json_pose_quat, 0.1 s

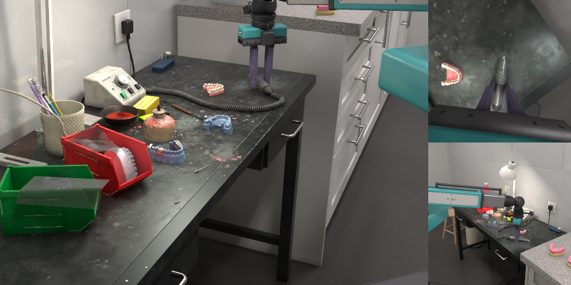R 623 250 17, 0 0 -100, -8 -100 0, 28. Camera -851 1007 587, 84 -35 -42, -38 -93 2
{"arm": {"position": [0.623, 0.250, 0.017], "rotation": [0.001, 0.999, -0.040, -0.001], "gripper": 0.028}}

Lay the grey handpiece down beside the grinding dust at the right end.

{"arm": {"position": [0.623, 0.250, 0.018], "rotation": [0.001, 0.999, -0.040, -0.002], "gripper": 0.043}}
